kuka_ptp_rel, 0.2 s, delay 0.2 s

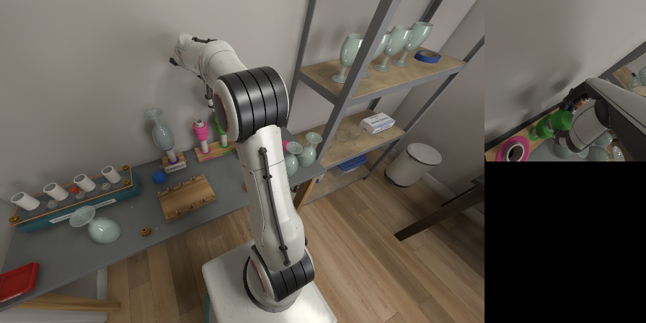R joints 1 24 79 -56 74 52, 728 -110 280, -2 0 -100, 49 -87 -1, 50, tips 22 29 176, 34 98 178, 8 101 178, -14 61 79, -31 59 72. Torso joints 461. Base. Camera 12 122 763, 58 -28 -76, -44 -90 0

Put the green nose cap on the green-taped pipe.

GRIP(34.8)
